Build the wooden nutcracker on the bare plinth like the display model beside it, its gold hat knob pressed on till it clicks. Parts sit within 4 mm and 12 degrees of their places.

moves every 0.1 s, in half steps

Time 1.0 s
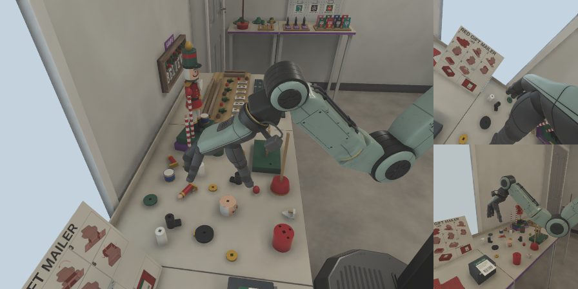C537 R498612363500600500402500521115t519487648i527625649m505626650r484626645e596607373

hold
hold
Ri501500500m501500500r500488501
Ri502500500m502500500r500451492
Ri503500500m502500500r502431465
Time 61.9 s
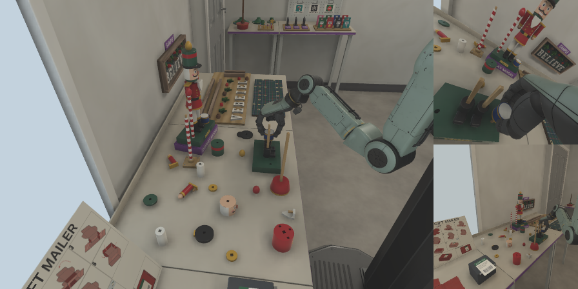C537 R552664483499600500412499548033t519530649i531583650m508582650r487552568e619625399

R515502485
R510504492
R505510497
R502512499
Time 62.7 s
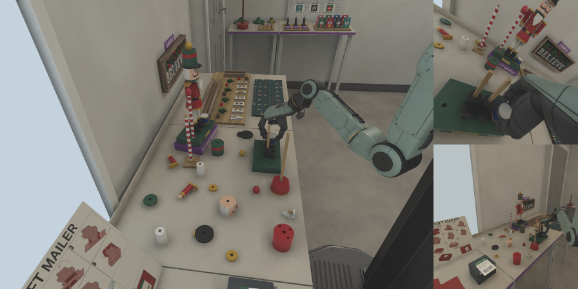C537 R554668481499600501413499549033t519530649i531583650m508582650r487552568e621626395

hold
hold
R500506500t501517496m500492498
R500512500
R500512500
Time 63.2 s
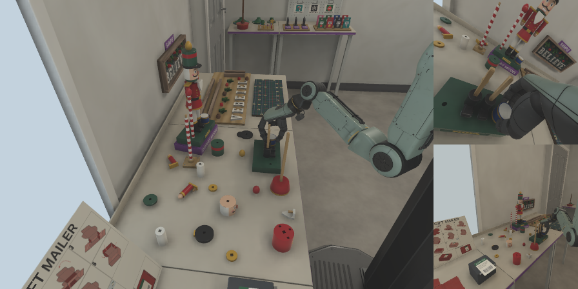C537 R554670481499600500413499549033t519531649i531583650m508582650r487552568e621626395

R500510500
hold
hold
hold
Rt500509498i499496499m500496499
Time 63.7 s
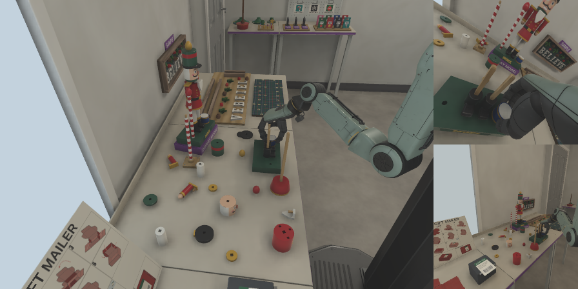C537 R554671482499600501413499549033t519530649i531583650m508582650r487552568e621626395

Rt501500500i500499500m500499500
Rt500499500i500501500m500501500
hold
Rt500500499i500501500m500501500
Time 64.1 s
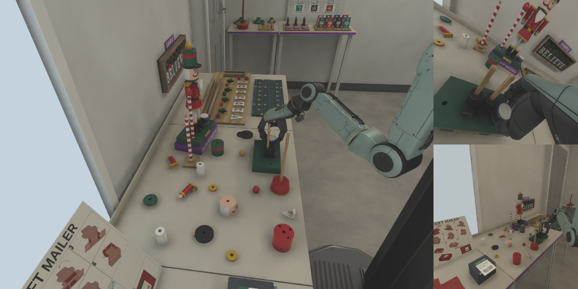C537 R554671482499600501413499549037t519528649i531585650m508584650r487552568e621626395

Rt500499500i500501500m500501500
Rt500495500i500505500m500506500r500500501
Rt500494500i500506500r500498505
Rt500496500i499503500r500497508
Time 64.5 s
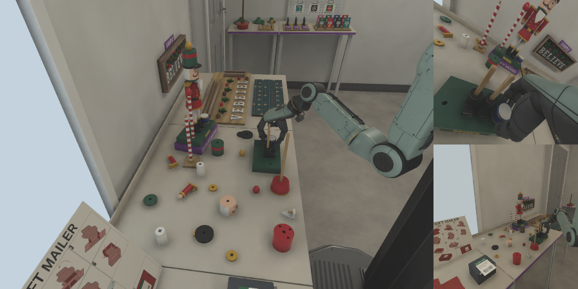C537 R554671482499600501413499549047t519523649i531590650m508589650r487550571e621626395

Rr500497508
Rr500499506
hold
R500494500m500499499r500500502
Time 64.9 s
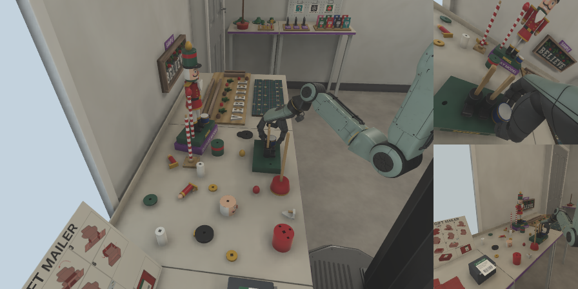C537 R554670481499600500413499549048t519523649i530590650m508590650r487549579e621626395

R500484500
R497478499
R489474497
R485476494
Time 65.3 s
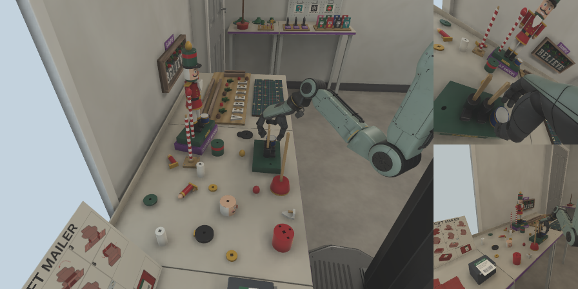C537 R552665481499600501413499549047t519523649i530590650m508589649r487548579e621626395

R485480494
R489488497
hold
hold
hold
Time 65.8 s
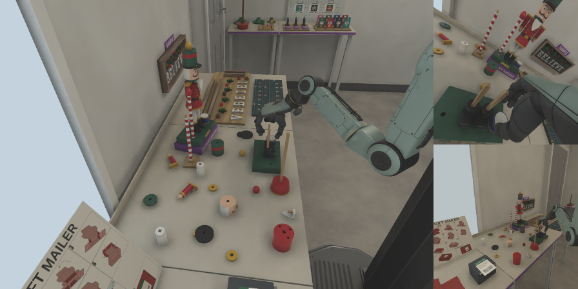C537 R550663481499600501413499549047t519523649i530590650m508589649r487548579e620626396

Rt500499500i500501500
R499500498t500492502i498510502m499490496
Rt500479502i495520502m498474476
Rt501474500i492528499m499467454
Rt500475497i493524497m501478450
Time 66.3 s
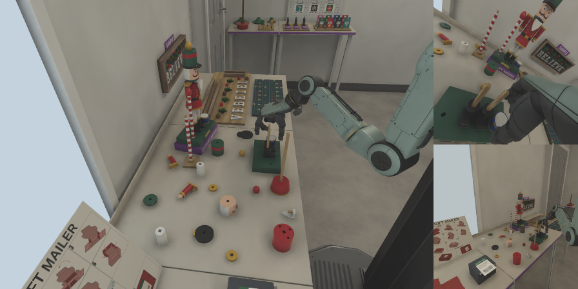C537 R550663480499600501413499549064t519503651i525611652m506560622r487548579e620626396

Rt500484497i494514497m501493470
Ri497505498m501499488
Rm500499496
hold
